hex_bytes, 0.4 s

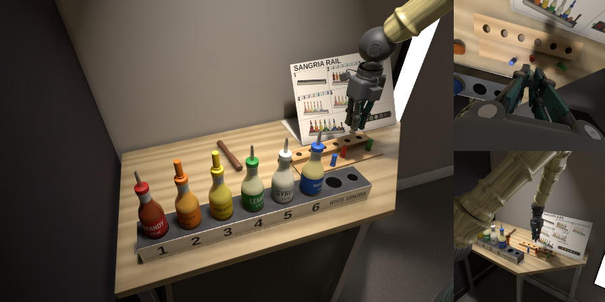R 370 460 707, -1 100 0, 96 1 27, 10. Camera 623, -4 61 79, 100 6 0

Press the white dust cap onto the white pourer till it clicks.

69448B579800800801FF9
